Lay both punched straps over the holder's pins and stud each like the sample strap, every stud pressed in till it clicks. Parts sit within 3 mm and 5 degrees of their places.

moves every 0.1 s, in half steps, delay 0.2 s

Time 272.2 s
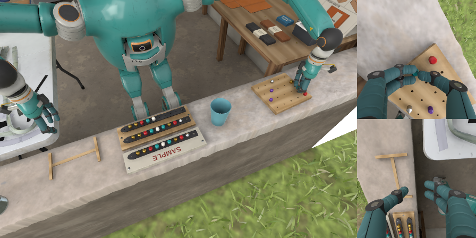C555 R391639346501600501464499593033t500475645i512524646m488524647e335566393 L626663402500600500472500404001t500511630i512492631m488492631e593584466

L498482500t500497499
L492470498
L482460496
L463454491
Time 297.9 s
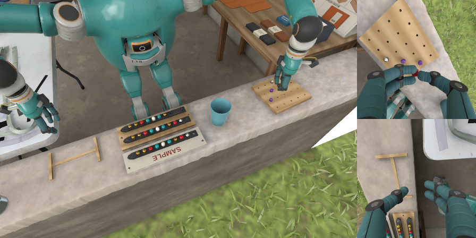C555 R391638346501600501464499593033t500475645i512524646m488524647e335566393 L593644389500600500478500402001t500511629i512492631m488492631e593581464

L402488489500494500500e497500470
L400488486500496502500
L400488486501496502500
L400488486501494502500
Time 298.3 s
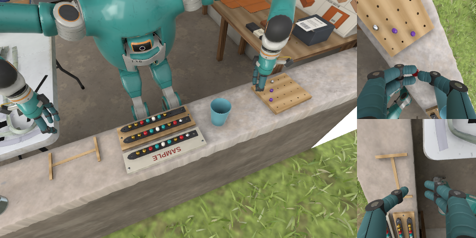C555 R391639346500600501464499593033t500475645i512524646m488524647e335566393 L571642387501600500482500402001t500511629i512492631m488492631e592580460

L400488488500494500500
L400490486500496500500
L401492484500496502500e479504431
L401496484500496502500e472502427
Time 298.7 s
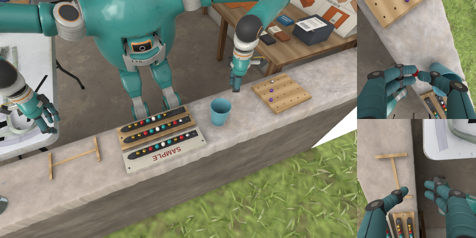C555 R391639346500600501464499593033t500475645i512524646m488524647e335566393 L549639384501600500486500401001t500511629i512492631m488492631e590582449

L401502484500496500500e467504424
L401510482500496500500
L404516479500496500500
L406526480500496502500
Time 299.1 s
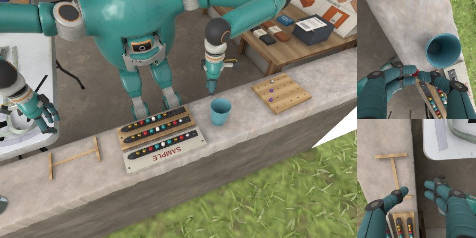C555 R391639346500600501464499593033t500475645i512524646m488524647e335566392 L526639381500600500489500401001t500511629i512492631m488492631e584583432

L411532479500496502500
L418536480
L429536481500498500500
L438536483
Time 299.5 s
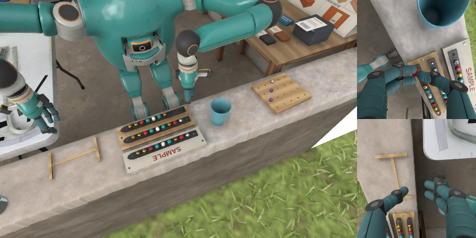C555 R391639346500600501464499593033t500475645i512524646m488524647e335566392 L506645376500600500492500400001t500511629i512492631m488492631e573588415

L450534486498498501500e462514468
L460532488
L471528491500498500500
L481526495
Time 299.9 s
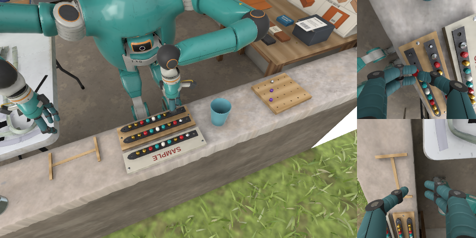C555 R391639346500600501464499593033t500475645i512524646m488524647e335566392 L493653373500600500494500400001t500511629i512492631m488492631e562593405

L490518498
L496512499
L500506500
hold
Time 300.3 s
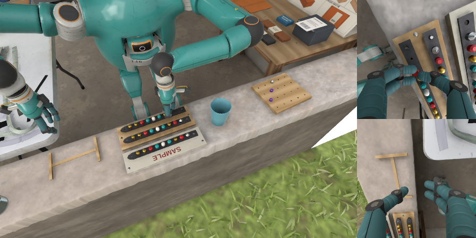C555 R391639346501600501464499593033t500475645i512524646m488524647e335566393 L489657372500600501494501400001t500511629i512492631m488492631e558596402

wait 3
L500502500
L500506500
L500510500
L500510500
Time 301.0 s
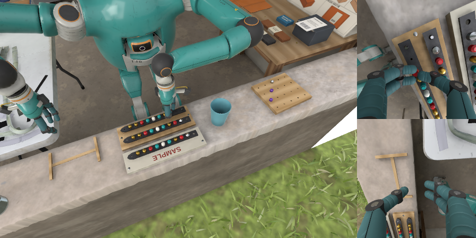C555 R391639346501600501464499593033t500475645i512524646m488524647e335566393 L489658372500600500494500400001t500511629i512492631m488492631e558596402

L500514500
L500516500
L500510500
hold
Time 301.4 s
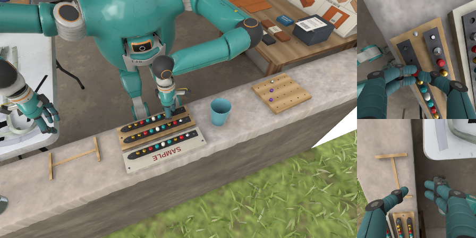C555 R391639346501600501464499593033t500475645i512524646m488524647e335566393 L489660372500600500494500400001t500511629i512492631m488492631e558598402

hold
L500512500
L500518500
L500520502
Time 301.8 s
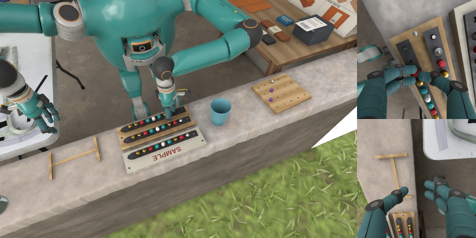C555 R391639346501600501464499593033t500475645i512524646m488524647e335566393 L489661372500600500494500400001t500511629i512492630m488492630e558598402

L500522502
hold
hold
L500510502
L500502502
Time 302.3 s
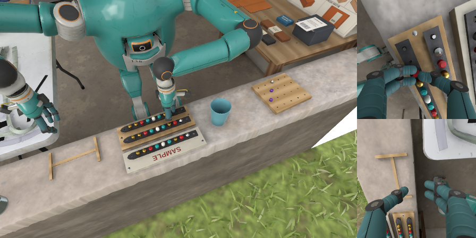C555 R391639346501600501464499593033t500475645i512524646m488524647e335566393 L489662372500600500494500400001t500511628i512492629m488492629e558599402

L500500502t500499501i500500501m500500501
Lt500503501i500496501m500496501
Lt500505500i500493500m500494500
Lm500493500
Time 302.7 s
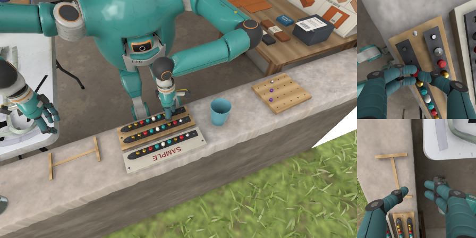C555 R391639346501600501464499593033t500475645i512524646m488524647e335567393 L489661372500600500494500400001t500511629i512492630m488492630e558598402

Lt500503500i500493501m500494501
Li500497501m500498501
hold
L500498498
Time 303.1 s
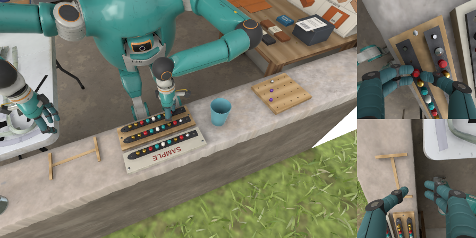C555 R391639346501600501464499593033t500475645i512524646m488524647e335566393 L489662372500600500494500400012t500516629i512486630m488486630e558598402

L500492498i500501500
L500484500
L503472503
L511460505
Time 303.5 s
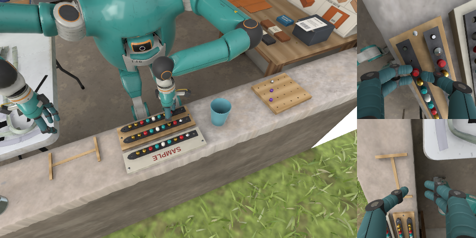C555 R391639346501600501464499593033t500475645i512524646m488524647e335566393 L489660372500600500494500400014t500516629i512485631m488485631e558598402

L526454510
L542454520500502500500
L561456529500504500500
L576458537500506500500
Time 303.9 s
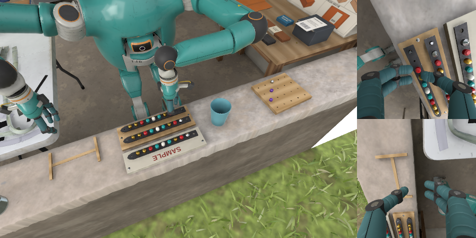C555 R391639346501600501464499593033t500475645i512524646m488524647e335566393 L493651374500600500494500400013t500516629i512486631m488485631e561594404

L583464539500506500500
L585472539502506500500e562474577
L587480539502508500500e558476584
L589486540502508500500e554478591
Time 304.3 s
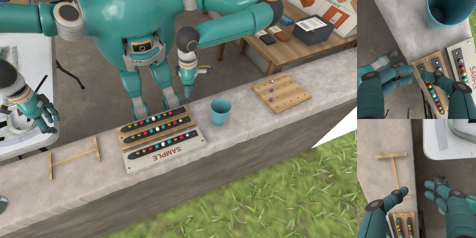C555 R391639346501600501464499593033t500475645i512524646m488524647e335566393 L510643382500600499490499401013t500516629i512486631m488485631e574588417

L591494540502510499500
L593498539500510498500
L594502537500510500500
L594506537500510500500
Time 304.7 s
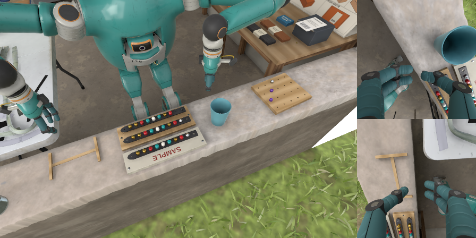C555 R391639346501600501464499593033t500475645i512524646m488524647e335566393 L530640390500600500483500401013t500516629i512486631m488485631e586583437

L595512533500510500500
L594514529500508500500
L594514527
L595516525502502499500
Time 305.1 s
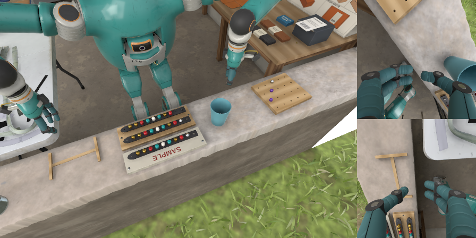C555 R391639346501600501464499593033t500475645i512524646m488524647e335566393 L552642398499600500476499403013t500516629i512486631m488485631e592580459

L594516527
L594516529500502500500
L591516530
L586516527
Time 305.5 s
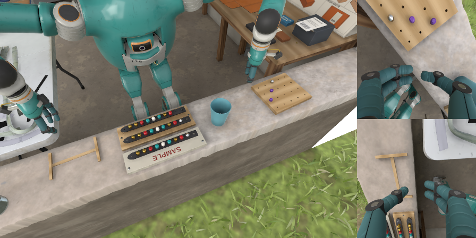C555 R391639346501600501464499593033t500475645i512524646m488524647e335566393 L573646404499600500474500403013t500516629i512486631m488485631e592576474

L576518525500502498500
L565520522
L555522517
L546522515
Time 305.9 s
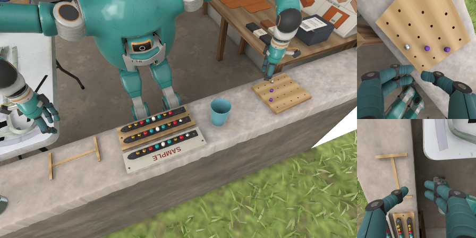C555 R391639346501600501464499593033t500475645i512524646m488524647e335566393 L591650409499600500473500404013t500516629i512486631m488485631e590573482

L531522509
L519524507498502500500
L508518502
L502512500
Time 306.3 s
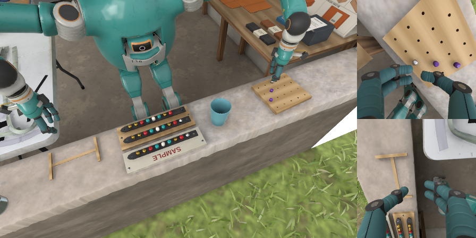C555 R391639346501600501464499593033t500475645i512524646m488524647e335566393 L600655412500600500472500404013t500516629i512486631m488485631e590573483

hold
L500502500
hold
hold
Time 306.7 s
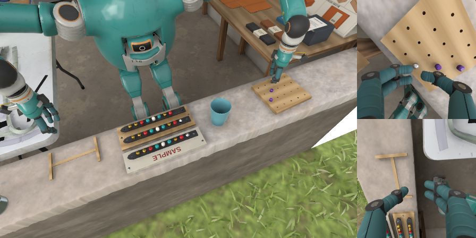C555 R391639346501600501464499593033t500475645i512524646m488524647e335566393 L601657412500600500472500404013t500516629i512486631m488485631e590574483

hold
L502508500
L502516500
L502522499
L502524499
L500520500
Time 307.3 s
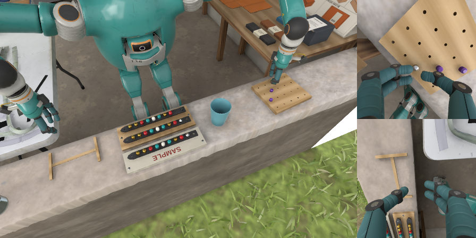C555 R391639346501600501464499593033t500475645i512524646m488524647e335566393 L601659412500600500472499404013t500516629i512486631m488485631e591575482

L500514500t500496500i500504500m500505499
L500508500t500495500i500505500
L500504500i500505500m500505500
Lt500496500i500505500m500505500
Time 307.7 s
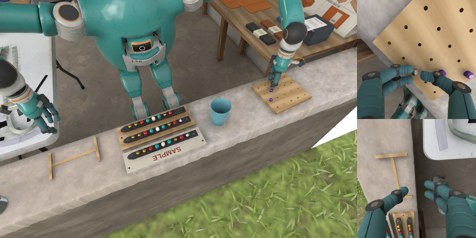C555 R391639346501600501464499593033t500475645i512524646m488524647e335566393 L601663412500600500472500404009t500514629i512487631m488488631e591576481

Lt500497500i500505500m500505500
Lt500501500i500505500m500505500
Lt500499499i500501499m500501499
hold
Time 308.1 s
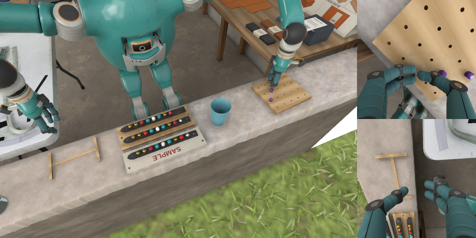C555 R391639346501600501464499593033t500475645i512524646m488524647e335566393 L601663412500600500472500404002t500511630i512492631m488492631e591576481

L500500500t500496498i500502498m500502498
L500494500
L500484500
L494468499
L484456496500498500500
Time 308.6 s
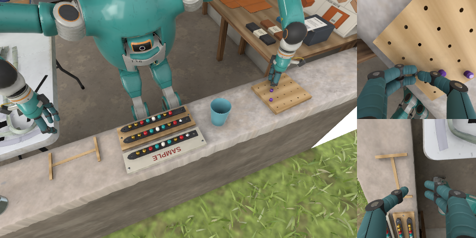C555 R391639346501600501464499593033t500475645i512524646m488524647e335566393 L601663412500600500472500404001t500511629i512493631m488492631e591576481

L465450492
L444450486502496500500
L424458482502494500500
L410470480500494500500
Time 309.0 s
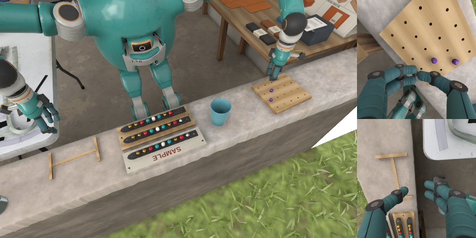C555 R391639346501600501464499593033t500475645i512524646m488524647e335566393 L595653411500600500473500404001t500511629i512493631m488492631e590573483

L402480479500492500500
L400490478500492500500
L398496478500492502500e507516452
L398500478500490502500e506514442
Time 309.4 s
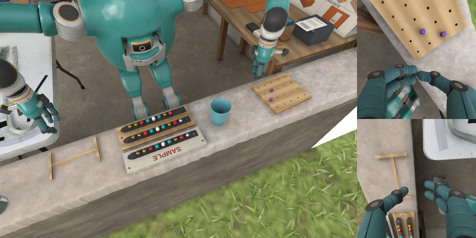C555 R391639346500600501464499593033t500475645i512524646m488524647e335566392 L575647407501600500478500402001t500511629i512493631m488492631e591574480

L401500474500492500500
L401500474502492500500
L402498470500492502500
L403496468500492502500
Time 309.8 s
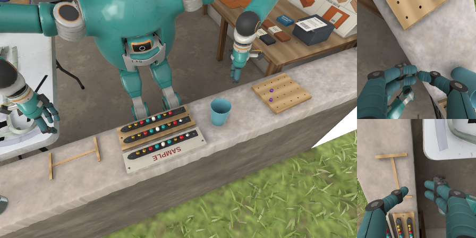C555 R391639346500600501464499593033t500475645i512524646m488524647e335566393 L553646402501600500484500401001t500511629i512493631m488492631e592578467

L406496465500494500500e478520396
L405498461500494500500e466518391
L407502457e456518393
L408506453500496502500
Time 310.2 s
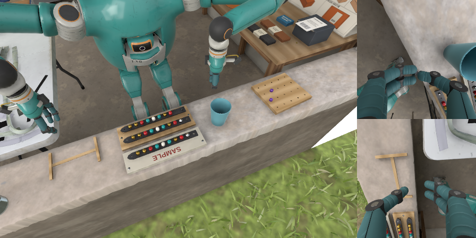C555 R391639346500600501464499593033t500475645i512524646m488524647e335566393 L531645394500600500490500401001t500511629i512493631m488492631e589584445

L413512452500496502500
L419518454500496500500
L430518456
L439522461
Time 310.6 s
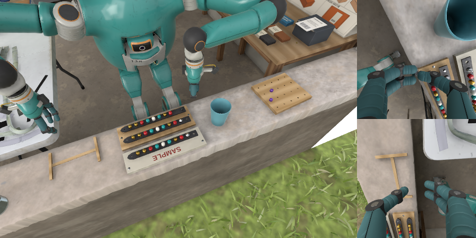C555 R391639346500600501464499593033t500475645i512524646m488524647e335566392 L511647384500600501493501400001t500511629i512493631m488492631e579589423

L448524467
L459526474
L472526481
L484524490e486510488
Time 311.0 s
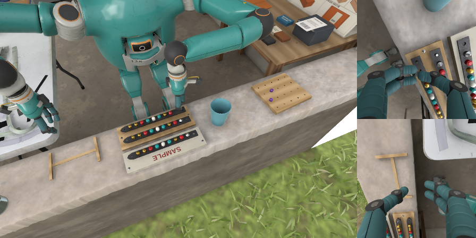C555 R391639346500600501464499593033t500475645i512524646m488524647e335566392 L498652376500600501494501400001t500511629i512493631m488492631e567594409

L493520496e493504494
L498512500
L500504500
L500502500
